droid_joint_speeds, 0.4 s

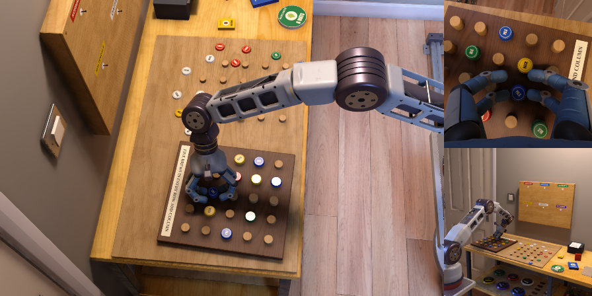R joints -3 54 64 31 71 -22, 987 158 51, -12 48 -87, 98 21 -1, 29, tips 18 -23 130, 18 23 131, -18 22 130, -18 -22 129. Torso joints 354. Base. Camera 821 720 1370, 11 -47 -88, -99 -11 -6

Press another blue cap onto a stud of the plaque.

[0.00, 0.00, 0.00, 0.00, 0.00, 0.00, 0.80, 0.000, 0.008, 0.000, 0.000, -0.009, -0.001, 0.000, -0.008, 0.001, 0.000, 0.005, 0.003, 0.000, 0.000, 0.000, 0.000]
